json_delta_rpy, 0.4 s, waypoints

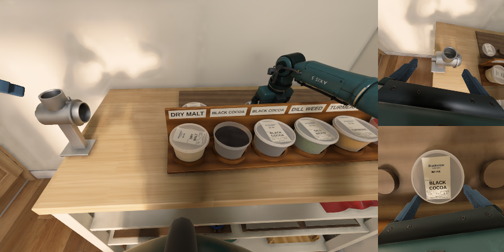R 630 -319 858, 18 2 -98, 15 -99 1, 105. L 419 381 1090, 70 -10 -71, -14 -99 0, 110. Base. Head -2 41. Camera 114 -3 1248, 75 -3 -66, -4 -100 0

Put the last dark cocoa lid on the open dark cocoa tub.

{"right": {"position": {"x": -16.6, "y": 16.4, "z": 106.5}, "rotation": {"roll": 0.6, "pitch": -1.7, "yaw": 0.0}, "grip": 0.87}, "left": {"position": {"x": -0.1, "y": 0.1, "z": 0.0}}}
